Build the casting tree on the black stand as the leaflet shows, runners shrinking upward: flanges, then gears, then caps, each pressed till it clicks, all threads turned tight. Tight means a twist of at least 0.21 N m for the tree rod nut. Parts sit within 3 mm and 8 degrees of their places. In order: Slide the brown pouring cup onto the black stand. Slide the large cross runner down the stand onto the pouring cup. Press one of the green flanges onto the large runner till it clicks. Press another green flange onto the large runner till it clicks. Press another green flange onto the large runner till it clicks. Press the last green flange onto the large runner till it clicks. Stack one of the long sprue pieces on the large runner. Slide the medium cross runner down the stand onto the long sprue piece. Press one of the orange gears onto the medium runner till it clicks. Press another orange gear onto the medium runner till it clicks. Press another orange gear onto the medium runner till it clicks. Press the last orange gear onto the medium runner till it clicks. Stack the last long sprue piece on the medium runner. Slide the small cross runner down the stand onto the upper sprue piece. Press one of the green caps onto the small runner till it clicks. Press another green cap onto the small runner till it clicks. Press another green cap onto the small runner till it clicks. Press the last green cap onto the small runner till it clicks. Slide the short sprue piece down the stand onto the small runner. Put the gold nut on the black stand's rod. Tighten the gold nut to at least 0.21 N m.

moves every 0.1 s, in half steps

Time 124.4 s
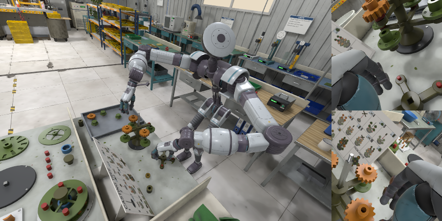C535 R452666475502600501453502412031t522532653i534583654m508584654e463602613 L523706409500600500599500490051t521478653i534407655m509406654e657627391

R395544545500496500500e504524534
R397546545500494502500e504526530
R397536543498494502500m501500500e504522524
R397536545498496502500e504520518
R399542547498496500500e502524510
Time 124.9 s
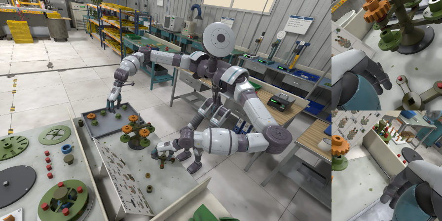C535 R426677487502600501457502410034t522531653i534585654m509586654e464607619 L523707409500600500599500490051t521478653i534407655m509406654e657628391

R397540545498494502500e502524508
R397542545e500526500
R397540545500496502500e500528494
R397538545500496502500e498528484
R397540545500494502500e500530480
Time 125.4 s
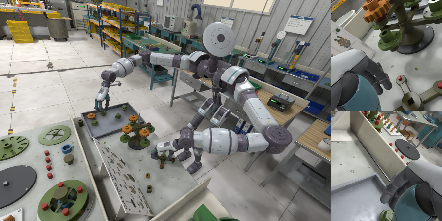C535 R400687498502600501461501408034t522531653i534585654m509586654e464614618 L523707409500600500599500490051t521478653i534407655m509406654e657627391

R399542545498494502500e498534472
R397540545
R397540543500496504500
R401540543500496504500
R416534537500496504500
